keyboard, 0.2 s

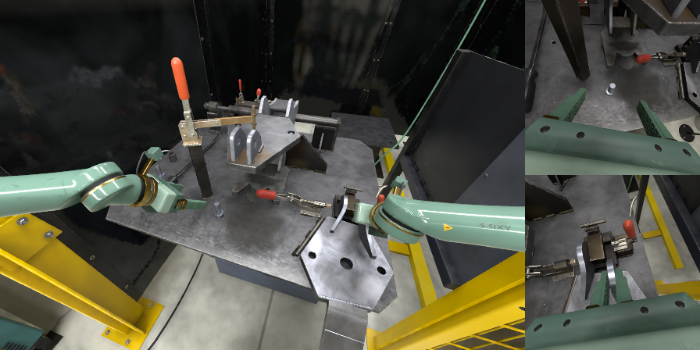R 298 466 347, 19 79 59, 96 -1 -29, 12. L -201 403 373, 42 72 55, 79 0 -61, 91. Base. Head 17 41. Camera 565, 0 66 75, 100 0 0

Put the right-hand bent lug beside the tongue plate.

R> f7 w13 x12
